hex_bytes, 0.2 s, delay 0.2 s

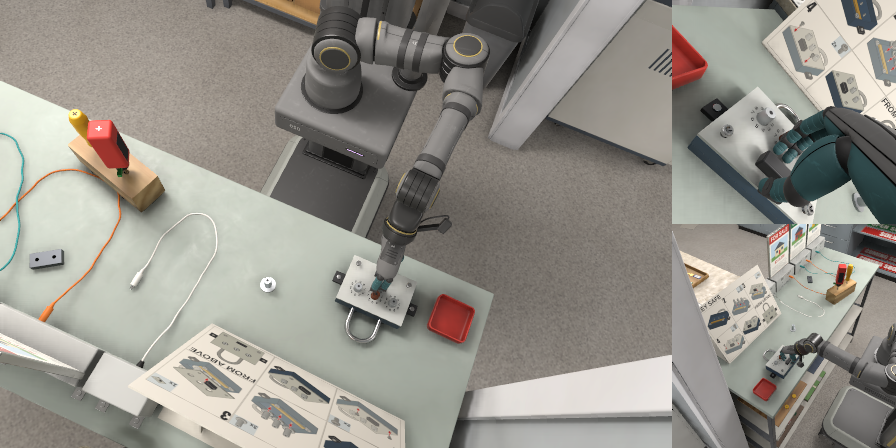R 187 941 279, 0 100 0, -39 0 -92, 28, tips 12 19 104, 18 59 106, 3 60 105. Base. Camera 990, 9 92 38, 100 -9 0

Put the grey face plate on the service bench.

800800800800800800D5980181D8008007D78018007E0801800800800
